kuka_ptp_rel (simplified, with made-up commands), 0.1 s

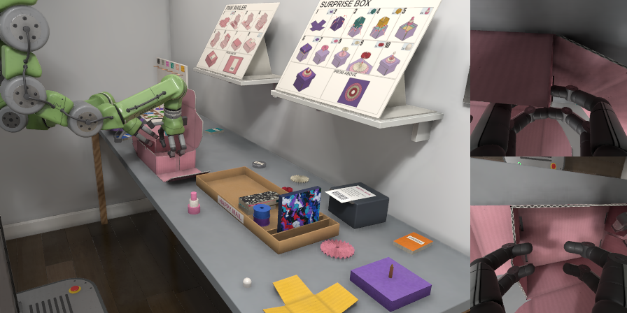R joints -5 -8 54 62 147 133 51, 509 -96 66, 3 27 -96, 1 96 27, 43, tips 18 -29 128, 18 29 130, -18 29 130, -18 -29 131. L joints -21 -28 28 104 6 -68 -50, 508 86 54, 74 -8 -67, 4 100 -7, 0, tips 19 8 130, 18 -6 130, -18 -5 129, -18 5 130. Torso joints 712. Base. Camera -4 -1423 533, 48 81 -33, 86 -50 1

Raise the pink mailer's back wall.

R: GRIP(42.9)
L: GRIP(0.4)
